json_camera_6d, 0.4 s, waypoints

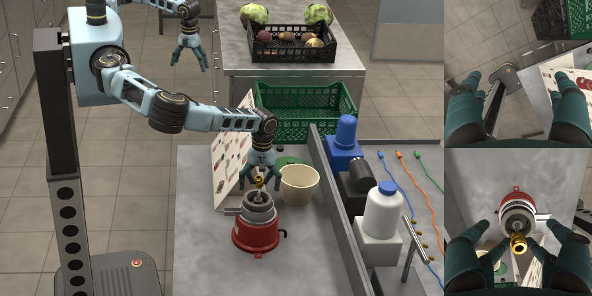R 114 108 1764, -2 84 54, -100 -3 0, 90, tips 18 -53 131, 19 53 132, -19 20 134, -19 -19 134. L -128 -331 2269, -2 83 55, 93 22 -29, 112, tips 19 66 131, 19 -66 131, -19 -66 131, -19 66 131. Base. Camera 1292, 2 -84 -55
{"right": {"position": [0.114, 0.108, 1.764], "rotation": [-0.019, 0.545, -0.838, -1.000, -0.028, 0.004], "gripper": 0.090, "thumb": [0.018, -0.053, 0.131], "index": [0.019, 0.053, 0.132], "middle": [-0.019, 0.020, 0.134], "ring": [-0.019, -0.019, 0.134]}, "left": {"position": [-0.128, -0.331, 2.269], "rotation": [0.360, -0.507, 0.783, 0.933, 0.216, -0.289], "gripper": 0.112, "thumb": [0.019, 0.066, 0.131], "index": [0.019, -0.066, 0.131], "middle": [-0.019, -0.066, 0.131], "ring": [-0.019, 0.066, 0.131]}, "base": [0.000, 0.000, 0.000]}

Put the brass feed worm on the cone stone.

{"right": {"position": [0.114, 0.137, 1.783], "rotation": [-0.019, 0.553, -0.833, -1.000, -0.031, 0.002], "gripper": 0.090, "thumb": [0.018, -0.053, 0.131], "index": [0.019, 0.053, 0.131], "middle": [-0.019, 0.005, 0.130], "ring": [-0.019, -0.003, 0.129]}, "left": {"position": [-0.128, -0.331, 2.270], "rotation": [0.362, -0.508, 0.782, 0.932, 0.217, -0.290], "gripper": 0.112, "thumb": [0.019, 0.066, 0.131], "index": [0.019, -0.066, 0.131], "middle": [-0.019, -0.066, 0.131], "ring": [-0.019, 0.066, 0.131]}, "base": [0.000, 0.000, 0.000]}
